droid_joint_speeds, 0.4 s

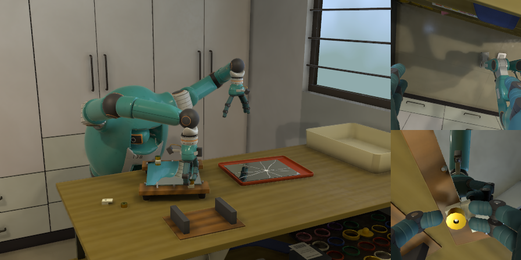R joints 135 43 -106 55 -62 82 85, 665 -137 61, 2 -1 -100, -64 77 -2, 30, tips 0 -24 130, 12 23 130, -12 23 131. L joints 127 137 -70 127 -61 109 -67, 270 450 171, -1 0 -100, 0 -100 0, 126, tips 0 75 145, 12 -74 147, -12 -74 147. Torso joints 340. Base. Camera 1829 -1001 640, -77 59 -26, 61 79 0

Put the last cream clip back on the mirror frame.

[0.16, 0.38, -0.07, 0.42, 0.04, 0.02, -0.15, 0.76, 0.000, 0.000, 0.000, 0.000, 0.000, 0.000, 0.000, 0.003, -0.002, 0.00, 0.00, 0.00, 0.00, 0.00, 0.00, 0.01, 0.00, 0.000, 0.000, 0.000, 0.000, 0.000, 0.000, 0.000, 0.000, 0.000, 0.001, 0.000, 0.000, 0.000]
